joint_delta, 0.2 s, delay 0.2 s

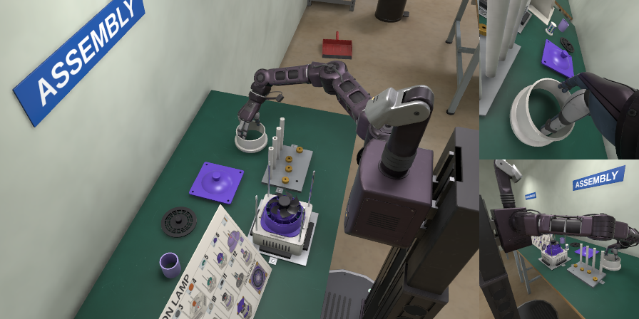R joints 88 61 -111 59 141 -63 -87, 516 -370 79, 0 0 -100, 39 92 0, 78, tips 13 -5 105, 20 87 105, 6 85 106, -8 34 55, -18 33 50. Torso joints 645. Base. Camera 169 662 1124, 24 -62 -74, -95 -32 -3

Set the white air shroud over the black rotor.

R500500500501500500500502t501475488i501511495m499521494r500500500l500500499 B500500500
